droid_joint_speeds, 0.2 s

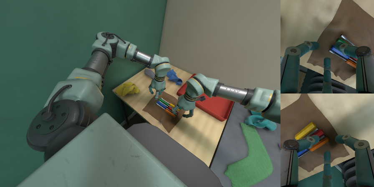R joints 91 6 -105 93 -117 89 40, 458 41 68, 1 -1 -100, -94 -35 0, 42, tips 0 -29 146, 25 15 146, -25 15 146. L joints 95 44 -112 107 -117 85 11, 479 232 69, 1 1 -100, 88 -47 0, 42, tips 0 29 146, 25 -15 146, -25 -15 146. Torso joints 358. Base. Camera 86 51 588, 49 41 -77, 64 -77 0

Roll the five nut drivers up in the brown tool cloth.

[0.03, -0.06, -0.05, 0.43, -0.09, -0.02, -0.12, 0.71, 0.000, 0.000, 0.000, 0.000, 0.000, 0.000, 0.000, 0.000, 0.000, 0.05, 0.16, -0.10, 0.57, -0.19, -0.05, -0.17, 0.71, 0.000, 0.000, 0.000, 0.000, 0.000, 0.000, 0.000, 0.000, 0.000, 0.000, 0.000, 0.000, 0.00]
